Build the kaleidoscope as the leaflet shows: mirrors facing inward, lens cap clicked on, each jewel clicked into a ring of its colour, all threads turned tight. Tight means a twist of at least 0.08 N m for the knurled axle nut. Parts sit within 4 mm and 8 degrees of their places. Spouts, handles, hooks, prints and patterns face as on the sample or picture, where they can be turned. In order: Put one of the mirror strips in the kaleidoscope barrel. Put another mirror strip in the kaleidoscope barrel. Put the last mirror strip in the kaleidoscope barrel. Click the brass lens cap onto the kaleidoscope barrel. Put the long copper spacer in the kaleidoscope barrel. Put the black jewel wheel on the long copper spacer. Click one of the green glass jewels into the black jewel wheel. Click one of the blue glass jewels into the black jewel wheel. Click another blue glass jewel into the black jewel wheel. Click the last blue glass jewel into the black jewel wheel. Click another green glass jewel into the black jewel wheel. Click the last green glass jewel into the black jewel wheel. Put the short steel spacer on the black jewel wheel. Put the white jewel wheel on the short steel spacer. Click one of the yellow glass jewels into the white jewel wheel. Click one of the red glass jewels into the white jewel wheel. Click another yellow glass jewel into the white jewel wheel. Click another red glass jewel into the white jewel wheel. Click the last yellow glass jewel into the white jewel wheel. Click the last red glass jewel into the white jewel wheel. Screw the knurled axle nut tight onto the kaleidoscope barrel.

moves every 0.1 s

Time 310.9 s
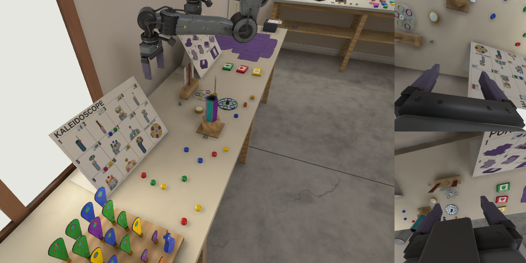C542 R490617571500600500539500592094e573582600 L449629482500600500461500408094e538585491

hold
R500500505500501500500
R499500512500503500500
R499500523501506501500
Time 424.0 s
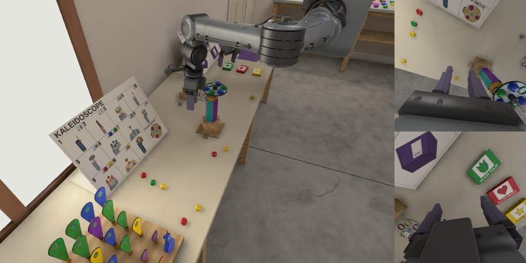C542 R539678600489598515584501555094e630652587 L487643438494600502521500598039e543560388

L475529466500493503500
L476531467500493503500
L477532467500493503500
L477532467500494503500
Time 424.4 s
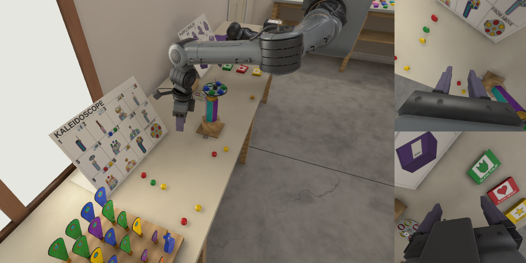C542 R539678600489598515584501555094e630652587 L478655425491600501512500599039e544565387

L476532468500494503500e494510504
L476532468500493503500e491514507
L476532468500493503500e490514508
L476532468500494503500
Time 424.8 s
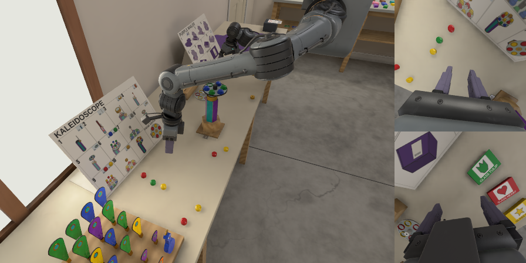C542 R539678600489598515584501555094e630652587 L467669410487599500502500600039e540570390

L476532469500494503500
L477532469500493503500
L478531470500494503500
L479529473500495502500
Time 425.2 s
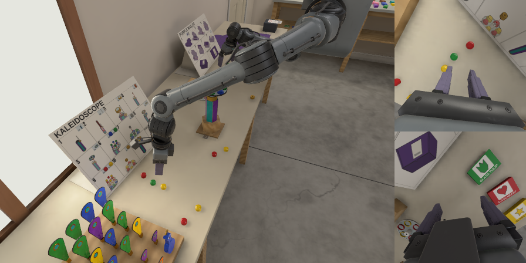C542 R539678600489598515584501555094e630652587 L456685394484599499491500600039e533577398

L483522481500496502500
L489514488499497502500
L495507494
L498503499
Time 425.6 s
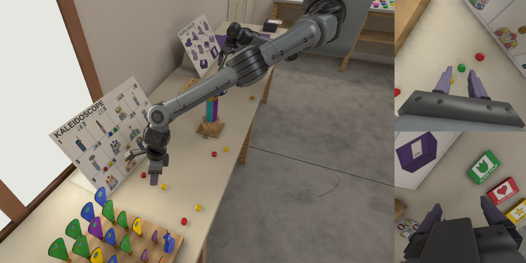C542 R539678600489598515584501555094e630652587 L452690388482598497488500599039e529583405

hold
hold
L497507502
L495514502
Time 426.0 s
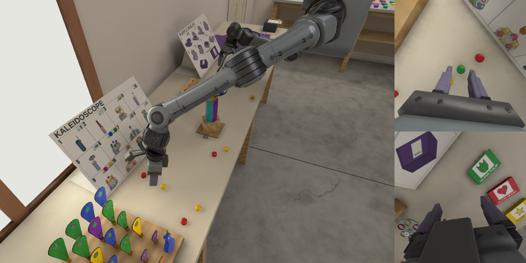C542 R539678600489598515584501555094e630652587 L451692389482598497488500599039e528585406

L496515502
L498511501
L499505500
hold
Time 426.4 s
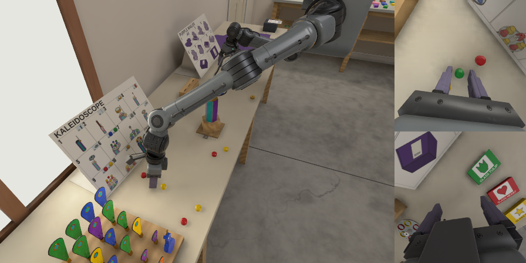C542 R539678600489598515584501555094e630652587 L450696389482598497488500599039e526589410

hold
L500500500501500500462
hold
hold
hold
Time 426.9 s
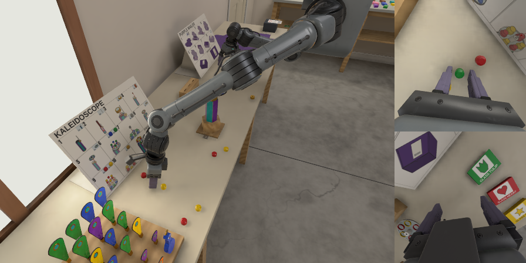C542 R539678600489598515584501555094e630652587 L450696389482598498488499599039e526589410

hold
hold
L500499500
L501492502500499500500
